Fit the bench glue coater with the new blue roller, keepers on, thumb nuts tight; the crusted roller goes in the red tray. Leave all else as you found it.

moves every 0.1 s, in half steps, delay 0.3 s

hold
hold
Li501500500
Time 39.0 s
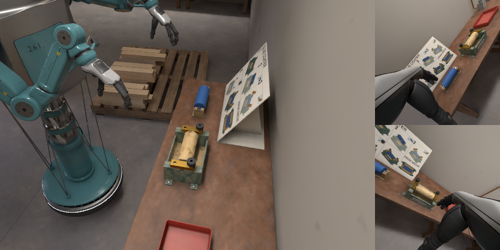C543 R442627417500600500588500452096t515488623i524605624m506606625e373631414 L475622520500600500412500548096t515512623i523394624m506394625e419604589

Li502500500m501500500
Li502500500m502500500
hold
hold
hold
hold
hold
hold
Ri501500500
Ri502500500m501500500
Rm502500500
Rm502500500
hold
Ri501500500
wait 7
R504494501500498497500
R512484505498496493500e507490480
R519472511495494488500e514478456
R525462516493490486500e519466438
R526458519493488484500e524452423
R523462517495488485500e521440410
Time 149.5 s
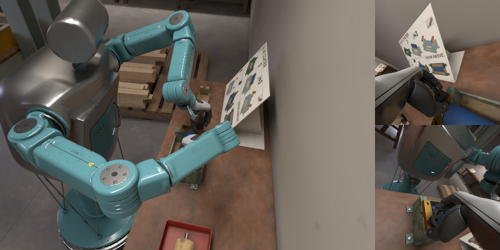C543 R507662381500600501433499574034t515522624i524571625m506571625e469612325 L516662425500600500435500424033t515478624i524429626m507429625e496591474

L500502500500496500500
hold
L500500500
Rt500505500i500496500m500495500 Lt500495500i500506500m500505500
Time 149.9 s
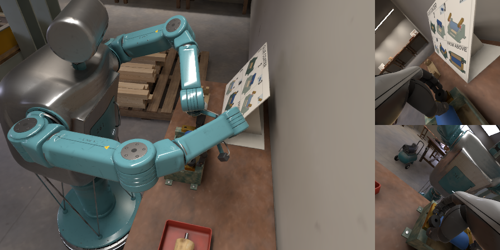C543 R507662381499600501405499531034t515522624i524571625m506571625e475612338 L516661425500600500482500402033t515478624i524429626m507429625e494591465

Rt500511500i500490500m500490500 L500500500500502500500t500490500m500510500
Rt500503500i500499500m500499500 Li500506500m500505500
R500500500500502500500t501509498i499497499m500497498 L501500498t500496500i499501500m500499500
R500502500500526500500t502517495i498495498m500493496 L501500498500526500500t501493498i499506499m499505498
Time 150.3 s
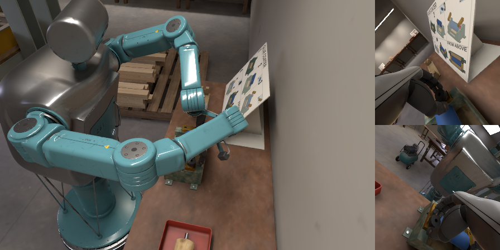C543 R507662381500600500405500531029t515524624i524569625m506568625e475612338 L515662424500600500481500402028t515475624i524432626m507432625e494591465

R500502500500570500500t502521493i499491498m500490496 L500502500498570499500t501485495i498510497m499510496e495476530
R500500500501602498500t501517495i499494499m500492498e461496414 L500500500498602499500t502478492i498514496m499513495
R500500500501614498500t501514496 L501500498500614500500
R500500500500616500500 L501500498500614500500e498482580
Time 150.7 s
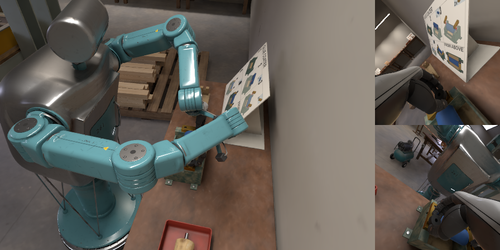C543 R507662381500600499410500543022t515529624i523565624m506566624e475612336 L516662424500600500468500405022t515471624i524433626m506434625e494590465

R502500501500616500500t501517495i499493498m499491497e434480417 L501498498497614500500
R502500501502614501500t501519494i499492498m499490497 L501498498497614500500
R503500500503612500500t501521493i499491497m499490496e438452449 L501498498500612500500e490508604
R503500500501604498500t501522493i499490497m500489496e451432474 L503498497500602500500
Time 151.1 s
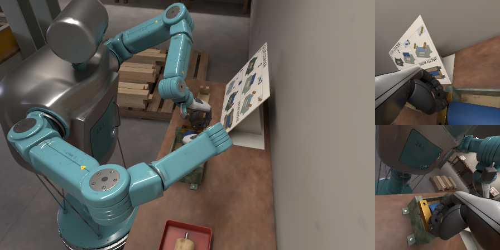C543 R507662381500600498470502595021t515529624i523565625m507566625e465611318 L515662425500600500409500458021t515471624i524435626m505435625e494585478

R503500500501588498500m500489496 L503498497497586500500
R503500500501576498500e478426513 L503498497497574500500e486518562
R503500500503570500500 L501498496499570502500
R501500498502568501500e497458521 L500498497499568502500e486504535
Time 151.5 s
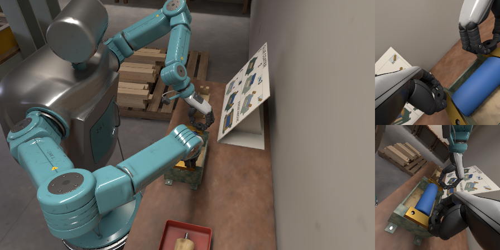C543 R507662381500600499544501590021t515529624i524564625m506565625e452601307 L515662425500600501406500533021t514471624i523435626m505435625e492586499

R501502498499568502500e508494509 L500500497499568502500
R501500498500570500500 L500498497499568502500
R504500498501570498500 L501498496499568502500e507538519
R504500498501572498500 L501498496499568502500
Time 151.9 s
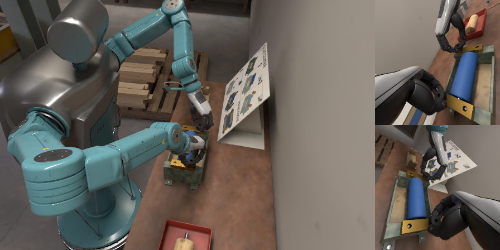C543 R507662382499600500582501557020t515529624i524563624m507565625e449588310 L515662425500600501434499575021t514472624i523436625m505436625e489589510

R504500498500572500500 L500498497499570502500
R503500497500578500500 L498498496499578502500t503477492i499510497m501509497
R503500497500590500500e544480577 L498498496499590502500
R503500497500600500500 L498498496500600503500
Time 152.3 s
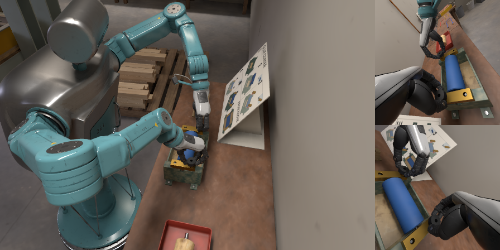C543 R507662382500600501599500510021t515529624i524563624m507565625e453588315 L515662425501600501478499598021t514472624i523436625m505436625e490596515

R503500497499608502500 L497498497500608503500
R503502497499614502500e544502593 L495498496499614504500e534530408
R503500497499616502500t502523492i498493498 L495498496499616504500
R500500497498618499500 L497498497500616503500e521508386
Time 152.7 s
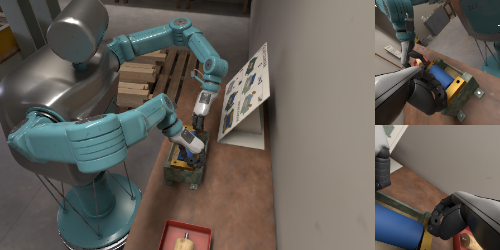C543 R507662382500600501585501448021t515528624i524563624m507565625e462584329 L516662425502600501542499591021t515472624i524435626m507436625e495608510

R500500497500618500500 L497498497502616501500
R500500497499602502500e521522549 L496498499502602501500
R500500497499560502500 L496498499503560503500
L496498499503522503500
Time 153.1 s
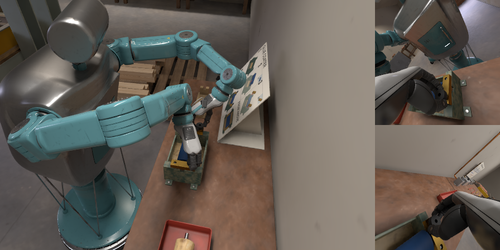C543 R508662381501600501518500402021t514528624i523563625m506565625e470586346 L516662425501600499595499530021t516471624i524435626m507436625e501613490

R498500499502504501500
hold
Rt503521493m499491497 Lt501480494i498510497m499508497
Rt501510498i500497499m500496499 Lt500491498i499505499m500504499
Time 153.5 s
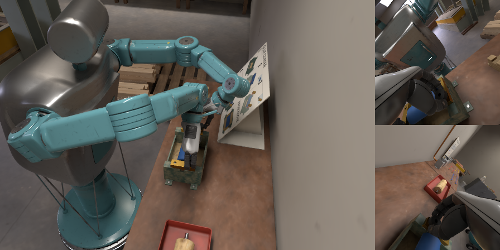C543 R508662381501600500482500402021t514528624i523563625m506565625e473589352 L516662425500600499600500493021t516471624i524435626m507436625e502613477

Rt500499500i500501500m501500500 Lt500501500i500499500m501500500
Rt500499500m500501500 L497498500500498500500m500499500
R500502500502496501500t500499500i500502500m500502500 L497498500500496500500t500501500i500498500m500498500
R500502500500466500500t500499500i500502500m500503500 L498498499500466500500i500497500m500497500
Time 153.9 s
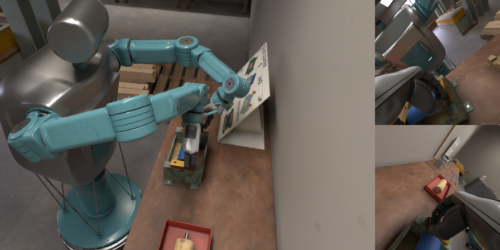C543 R508662381501600500482500402022t514528624i523563625m506565625e473590352 L516662425500600500600500493022t516473624i524435626m507436626e502613477

R500500500500422500500t500497500i500504500m500504500 L498500499502422501500t500502500i500496500m500496500e498496567
R499500502500394500500t500496500i500505501m500504500 L499500502502394501500t499504500i500495500m500495500
R497500503500386500500 L499498502502386501500i500497500e484490610
R499500502502384501500t500499500 L500498500500384500500t499501500
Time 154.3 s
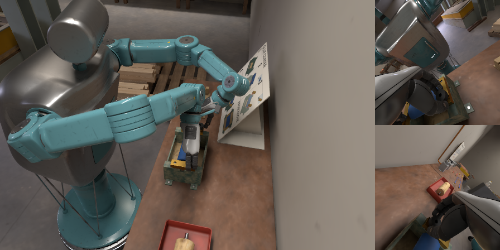C543 R508662381501600500498500400027t515525625i523566625m506568625e472589351 L516662424501600500599499511028t516475625i524432626m507433626e502613479

R500498500502384501500i500502500e459490412 L500498500499384502500e468478605
R499498502500390500500 L500498500499388502500t500499500
R497498500500400500500t500501500 L500500500499396502500e464452567
R498502499500408500500 L500502500500406500500e467432538
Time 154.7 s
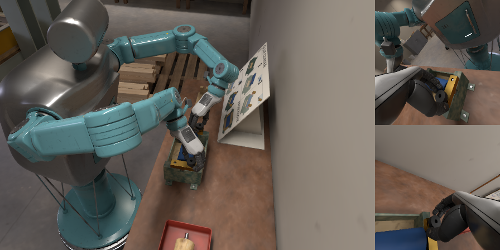C543 R508662381500600501572501431034t515521625i523570626m506571625e467585338 L515662425501600501560498580035t515478625i524428626m507429626e499611500

R501502498503418500500 L500500500500418500500
R500500500503428500500e463514447 L500498500498426499500
R498500499500432500500 L500500500497430500500e481440489
R498500499500430500500e472504471 L497500500499430502500e491466489
